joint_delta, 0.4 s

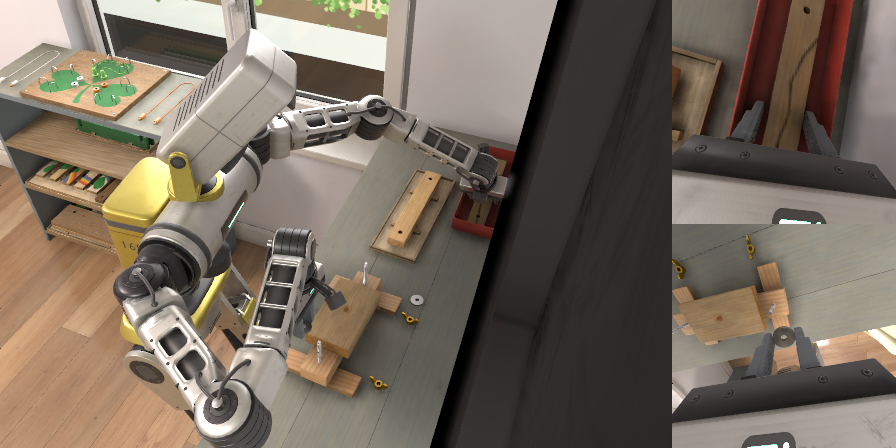R joints 97 41 -78 136 -76 97 105, 280 -113 191, 3 2 -100, -15 -99 -3, 29. L joints 86 44 -114 48 -108 67 100, 567 538 24, 11 52 -84, 99 -11 6, 55. Torso joints 389. Base. Camera 532 -759 1115, -20 69 -69, 96 28 0

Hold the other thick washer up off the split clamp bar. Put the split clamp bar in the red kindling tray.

R500500500500500500500471 L510505500509499509498500 B500500500
